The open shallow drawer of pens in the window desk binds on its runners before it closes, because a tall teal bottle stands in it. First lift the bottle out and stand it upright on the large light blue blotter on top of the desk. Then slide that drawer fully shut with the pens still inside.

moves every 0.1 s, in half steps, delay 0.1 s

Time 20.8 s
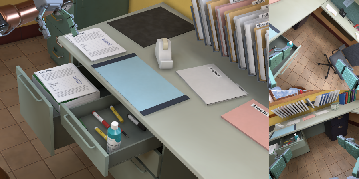C535 R391730483587535534536499407138e262751486 L447708619542566438439469427138e430721725

hold
L509514497502498501500
L523536492506494502500
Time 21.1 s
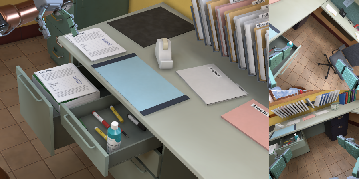C535 R391730483587535534536499407138e262751486 L447708619542566438440469427138e430721725

L542566485510490503500
L558590480513488504500
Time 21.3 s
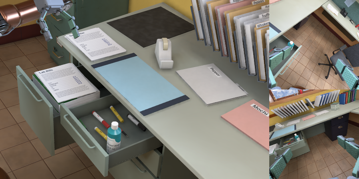C535 R391730483587535534536499407138e262751486 L449711618543567440441470425138e429721725

L569606477517486505500
L574616476519484506460e510470495
